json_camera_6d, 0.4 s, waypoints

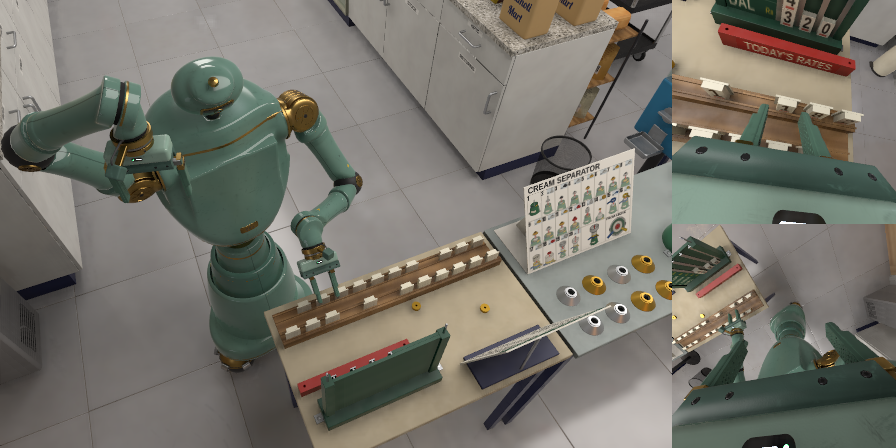R -351 -63 971, 3 65 76, -99 12 -7, 110. L -23 206 1432, 28 95 15, -92 31 -24, 43. Base. Camera 1364, 0 -61 -79
{"right": {"position": [-0.351, -0.063, 0.971], "rotation": [0.132, 0.755, -0.642, -0.991, 0.117, -0.066], "gripper": 0.110}, "left": {"position": [-0.023, 0.206, 1.432], "rotation": [0.275, 0.074, -0.959, -0.919, 0.313, -0.239], "gripper": 0.043}, "base": [0.000, 0.000, 0.000]}

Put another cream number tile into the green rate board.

{"right": {"position": [-0.351, -0.063, 0.971], "rotation": [0.132, 0.755, -0.643, -0.991, 0.117, -0.067], "gripper": 0.110}, "left": {"position": [-0.049, 0.189, 1.484], "rotation": [0.276, 0.079, -0.958, -0.918, 0.317, -0.238], "gripper": 0.043}, "base": [0.000, 0.000, 0.000]}
